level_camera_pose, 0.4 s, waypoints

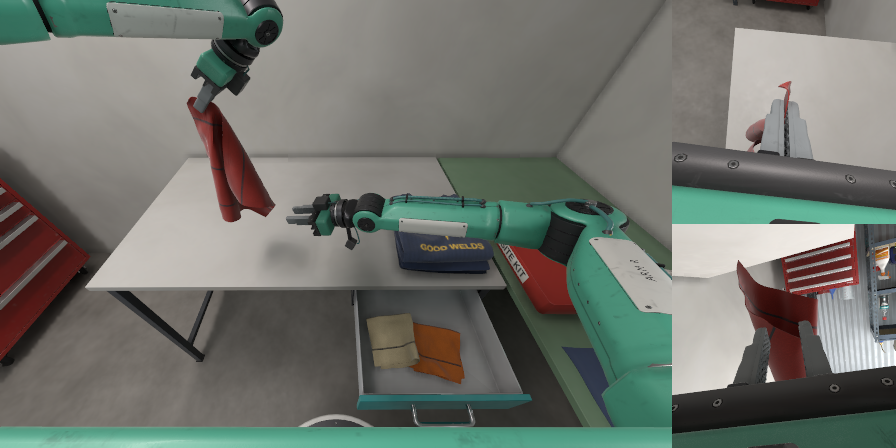R -110 449 479, -91 30 29, -30 0 -95, 29. L -276 186 533, -70 70 10, 13 -1 99, 2. Base. Head 0 45. Camera 1468, 0 71 70, 100 0 0
R472612370409530529470500405029 L431547383430570510513499599002 B500500500 E500500

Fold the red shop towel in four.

L431546381438578492484498599002
